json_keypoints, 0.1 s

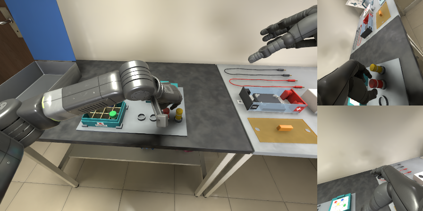R 498 -227 312, 50 55 -67, 81 -58 13, 96, tips 15 -12 123, 21 106 124, 4 106 125, -13 107 122, -28 104 102. L 531 -28 64, 28 12 -95, -45 89 -2, 18, tips 15 -24 124, 15 -70 125, 7 -44 74, -10 -40 66, -22 -39 59. Camera 184 -1 437, 70 0 -71, 0 -100 0
{"right": {"points": [438.3, -293.2, 392.5, 451.1, -193.9, 304.6, 544.8, -260.6, 319.3], "thumb": [14.9, -12.0, 123.1], "index": [21.1, 105.6, 124.2], "middle": [3.9, 106.3, 125.3], "ring": [-12.6, 106.7, 121.6], "little": [-28.2, 104.4, 102.2]}, "left": {"points": [498.0, -41.8, 178.2, 523.0, -10.8, 63.4, 540.0, -44.8, 64.3], "thumb": [15.0, -23.9, 123.9], "index": [15.5, -70.0, 125.2], "middle": [6.5, -43.8, 74.0], "ring": [-10.0, -40.3, 65.9], "little": [-21.5, -38.8, 59.3]}}

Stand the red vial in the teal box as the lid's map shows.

{"right": {"points": [438.2, -293.4, 392.6, 451.0, -194.1, 304.7, 544.7, -260.8, 319.4]}, "left": {"points": [497.7, -42.0, 177.9, 523.0, -11.6, 63.1, 539.4, -44.3, 63.9], "thumb": [15.1, -25.9, 123.9], "index": [15.5, -67.9, 125.1], "middle": [6.5, -43.2, 73.4], "ring": [-10.1, -40.1, 65.3], "little": [-21.3, -38.8, 59.3]}}
